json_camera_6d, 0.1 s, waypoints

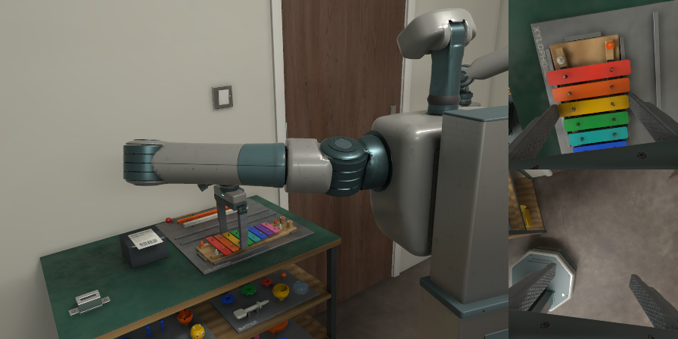R 710 -65 1382, 6 95 30, 96 -13 23, 128. L -67 217 1263, 6 95 30, -54 -22 81, 120. Base. Camera 1421, -6 -95 -30
{"right": {"position": [0.710, -0.065, 1.382], "rotation": [-0.257, -0.272, 0.927, 0.965, -0.129, 0.229], "gripper": 0.128}, "left": {"position": [-0.067, 0.217, 1.263], "rotation": [-0.839, 0.215, -0.500, -0.541, -0.219, 0.812], "gripper": 0.120}, "base": [0.000, 0.000, 0.000]}

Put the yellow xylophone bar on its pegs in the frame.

{"right": {"position": [0.711, -0.065, 1.382], "rotation": [-0.257, -0.273, 0.927, 0.965, -0.129, 0.229], "gripper": 0.128}, "left": {"position": [-0.066, 0.217, 1.264], "rotation": [-0.840, 0.204, -0.503, -0.540, -0.221, 0.812], "gripper": 0.124}, "base": [0.000, 0.000, -0.001]}
